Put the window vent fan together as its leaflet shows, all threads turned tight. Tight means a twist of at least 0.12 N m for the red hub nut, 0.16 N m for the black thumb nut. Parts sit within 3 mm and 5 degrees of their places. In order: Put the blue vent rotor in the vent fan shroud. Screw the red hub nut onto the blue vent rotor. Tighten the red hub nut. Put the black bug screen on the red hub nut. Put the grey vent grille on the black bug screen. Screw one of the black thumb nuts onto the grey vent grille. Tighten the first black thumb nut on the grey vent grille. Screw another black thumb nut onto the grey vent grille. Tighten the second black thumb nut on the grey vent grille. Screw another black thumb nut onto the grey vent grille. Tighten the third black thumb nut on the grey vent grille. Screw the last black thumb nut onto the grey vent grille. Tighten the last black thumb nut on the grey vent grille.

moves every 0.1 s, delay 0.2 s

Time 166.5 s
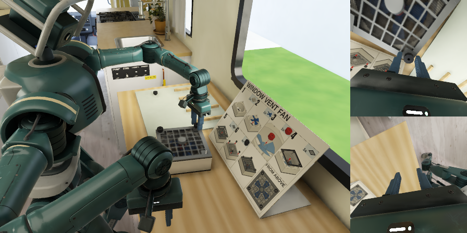C533 R490627334500600503401500485043e431582287 L524645454500600500442500582035e474585510

L500500500500487500500
hold
L500500500500504500500
L500500500500525500500e500497501
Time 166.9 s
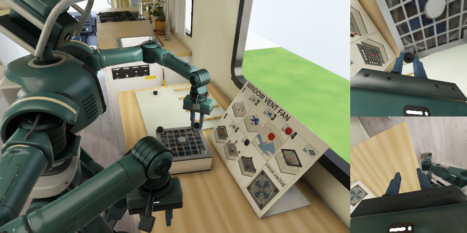C533 R490627334500600503401500485043e431582287 L524645455500600500408500540025e474585510

L500500500500548500490
L500500500500558500500
L500500500500560500500e501499500
L500500500500561500500
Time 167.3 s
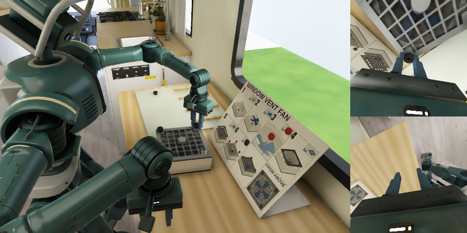C533 R490627334500600503401500485043e431582287 L524645455500600500429500570024e474585510

L500500500500561500500
L500500500500561500500
L500500500500561500500e501499499
L500500500500560500500
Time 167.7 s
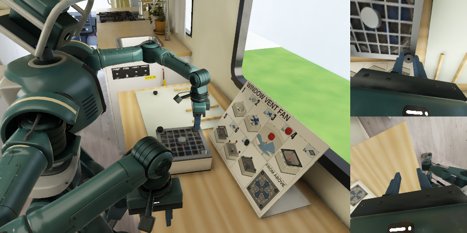C533 R490627334500600503401500485043e431582287 L524645454500600500510500600024e474585510

L500500500500560500500
L500500501500560500500e501499499
L500500501500560500500
L500500501500561500500
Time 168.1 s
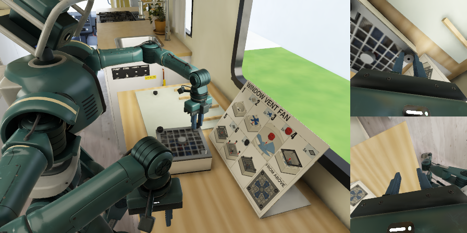C533 R490627334500600503401500485043e431582287 L524646454500600500584500554024e474586510

L500500501500561500500e501499499
L500500501500560499500
L500500501500560499500
L500500501500560500500e501499499
